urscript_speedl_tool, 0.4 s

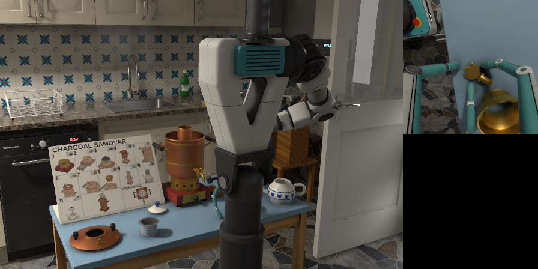R 104 686 1393, 1 100 1, 10 -1 100, 47, tips 0 -30 199, 26 15 200, -26 15 200. Base. Camera 698, 0 25 97, 100 -1 0

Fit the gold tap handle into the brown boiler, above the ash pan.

speedl(in_tool([0.000, 0.000, 0.000, 0.00, 0.00, 0.00]), a=5)
rq_move(207)
set_thumb([0.000, 0.020, 0.000])
set_index([-0.017, -0.010, -0.001])
set_middle([0.022, -0.013, 0.000])
set_base([0.000, 0.000, 0.000])
